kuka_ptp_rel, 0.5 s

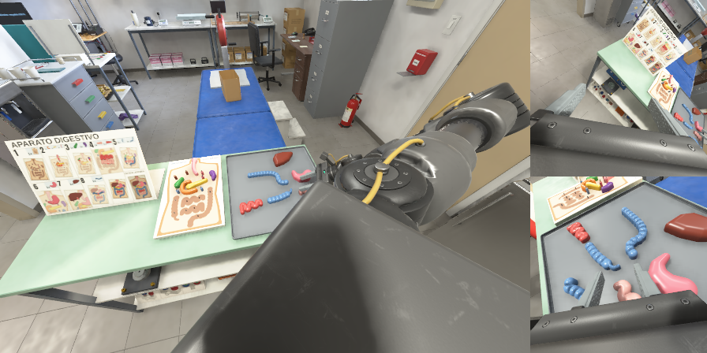R joints 73 109 -133 114 10 17 -125, 282 -527 905, 69 39 -62, 49 -87 0, 53. L joints 62 115 -43 143 -43 8 -43, 375 432 1214, 72 -30 -63, -13 -95 29, 110. Torso joints 793. Base. Head -50 49. Camera 100 -60 1487, 42 -51 -75, -77 -64 0

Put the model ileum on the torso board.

R: PTP_REL {A1 0.23, A2 -2.46, A3 -3.64, A4 -1.95, A5 3.51, A6 0.55, A7 -0.28}
L: PTP_REL {A1 -0.24, A2 -0.24, A3 0.47, A4 0.03, A5 -0.25, A6 -0.09, A7 0.26}
